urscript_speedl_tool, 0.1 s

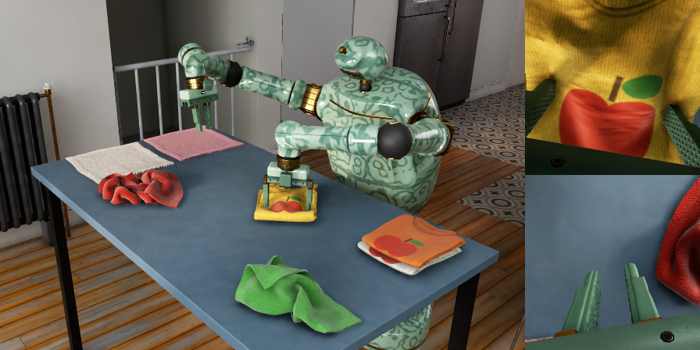R -179 574 1702, 13 98 -14, -75 0 -67, 25. L 74 732 1477, -1 100 1, 98 1 -22, 110. Base. Camera 1553, 0 40 92, 100 0 0

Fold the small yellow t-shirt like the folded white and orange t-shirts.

speedl(in_tool([0.000, 0.000, 0.000, 0.00, 0.00, 0.00]), a=5) # right
rq_move(197) # right
speedl(in_tool([0.028, 0.023, -0.007, -0.05, -0.06, 0.59]), a=5) # left
rq_move(0) # left
set_base([0.000, 0.000, 0.00])
